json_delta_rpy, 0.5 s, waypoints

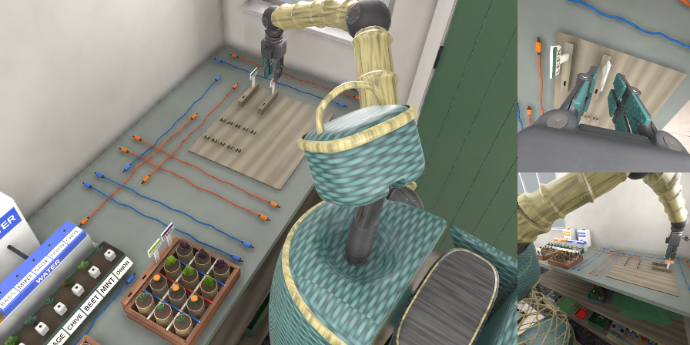R 783 -729 940, 0 0 -100, -99 -15 0, 28. Base. Camera -104 493 2060, 41 -53 -75, -78 -62 1

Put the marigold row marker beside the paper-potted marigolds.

{"arm": {"position": {"x": -0.4, "y": 0.2, "z": -32.5}, "rotation": {"roll": 0.2, "pitch": 0.2, "yaw": 0.0}}}
